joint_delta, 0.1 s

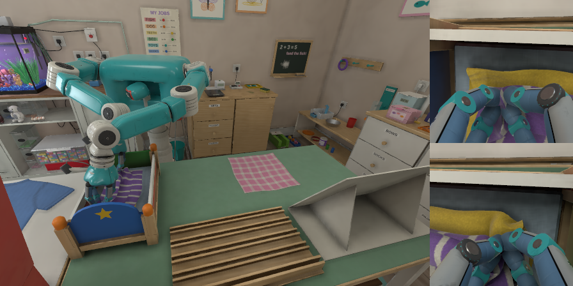R joints 101 7 -95 66 -92 75 102, 506 38 90, 27 -12 -96, -89 36 -29, 0, tips 0 -3 123, 7 0 122, 0 11 123, -11 0 119. L joints 84 24 -73 48 -99 68 -72, 662 99 93, 28 -12 -95, -39 -92 0, 7, tips 0 12 121, 8 0 123, 0 -9 123, -7 0 123. Torso joints 390. Base. Camera 1023 486 546, -86 -12 -50, -15 99 3

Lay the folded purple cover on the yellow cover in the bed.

R499505493510491497504500t500520485i475500480m500472480r517500489 L498491503485502490493493t500484490i473500479m500527479r529500477 B500500500
